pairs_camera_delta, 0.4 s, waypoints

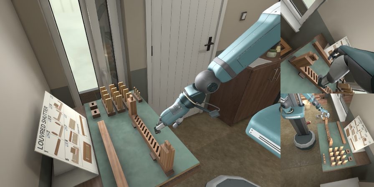R 103 141 584, -8 68 73, -91 24 -33, 39, tips 15 8 119, 16 81 115, 6 43 75. Base. Camera 649, -5 -85 -53

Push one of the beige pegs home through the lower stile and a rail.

position x=-3 y=-36 z=+93 rotation rx=+8.1 ry=-2.3 rz=+5.7 grip=-25 thumb thumb_x=+2 thumb_y=+18 thumb_z=-13 index index_x=+1 index_y=-14 index_z=-7 middle middle_x=+0 middle_y=+0 middle_z=+0 | base forward=+0 left=+0 turn_left=+0.0
